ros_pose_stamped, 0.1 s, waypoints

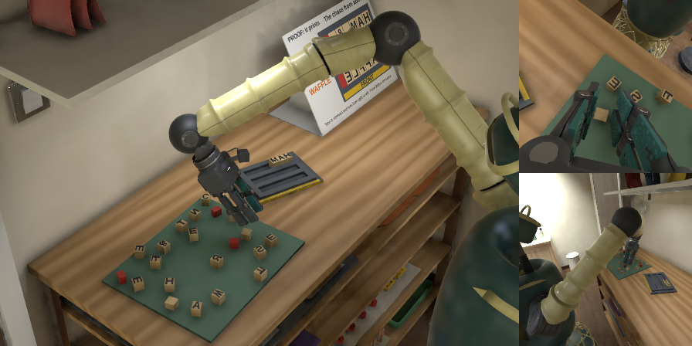R 660 -14 83, -55 -15 -82, -26 97 0, 26. Base. Camera -11 1078 1150, 41 -69 -60, -86 -51 0
pose: {position: {x: 0.6595, y: -0.0144, z: 0.0827}, orientation: {x: 0.124, y: -0.946, z: 0.038, w: 0.298}}
gripper: {position: 0.0260}
base: {forward: 0.0000, left: 0.0000, turn_left: 0.000}

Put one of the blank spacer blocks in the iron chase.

pose: {position: {x: 0.6590, y: -0.0112, z: 0.0657}, orientation: {x: 0.127, y: -0.945, z: 0.039, w: 0.297}}
base: {forward: -0.0001, left: 0.0000, turn_left: 0.000}
